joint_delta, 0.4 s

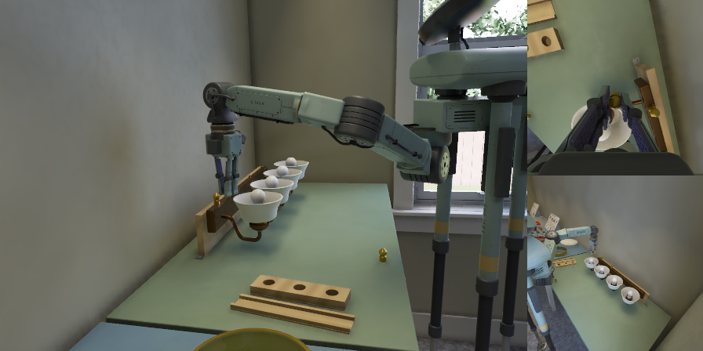R joints -50 114 85 80 68 99 93, 782 66 197, 0 1 -100, 81 -59 0, 18. Torso joints 610. Base. Camera 678 1121 454, 0 -98 -21, -100 1 -5

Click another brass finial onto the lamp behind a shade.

R588513488520481505363492
